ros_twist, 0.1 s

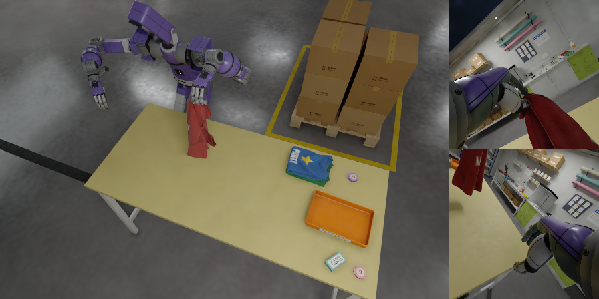R 505 -238 270, 21 17 -96, 74 61 27, 52, tips 15 14 124, 21 81 126, 4 81 125, -12 81 122. L 535 398 507, 51 -1 -86, -86 1 -51, 0, tips 19 -42 123, 24 -59 126, 3 -55 125, -12 -51 122. Base. Camera 1372 909 1432, -54 -25 -80, -36 93 -5

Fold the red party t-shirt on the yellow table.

right_twist: {linear: {x: 0.000, y: -0.028, z: -0.042}, angular: {x: -0.15, y: 0.16, z: 0.00}}
right_gripper: {position: 0.048}
right_thumb: {thumb_x: 0.000, thumb_y: 0.000, thumb_z: 0.000}
right_index: {index_x: 0.000, index_y: 0.000, index_z: 0.000}
right_middle: {middle_x: 0.000, middle_y: 0.000, middle_z: 0.000}
right_ring: {ring_x: 0.000, ring_y: -0.010, ring_z: 0.000}
left_twist: {linear: {x: -0.014, y: 0.104, z: -0.084}, angular: {x: -0.01, y: 0.11, z: 0.03}}
left_gripper: {position: 0.000}
left_thumb: {thumb_x: 0.000, thumb_y: 0.000, thumb_z: 0.000}
left_index: {index_x: 0.000, index_y: 0.000, index_z: 0.000}
left_middle: {middle_x: 0.000, middle_y: 0.000, middle_z: 0.000}
left_ring: {ring_x: 0.000, ring_y: 0.000, ring_z: 0.000}
cmd_vel: {linear: {x: 0.000, y: 0.000}, angular: {z: 0.00}}
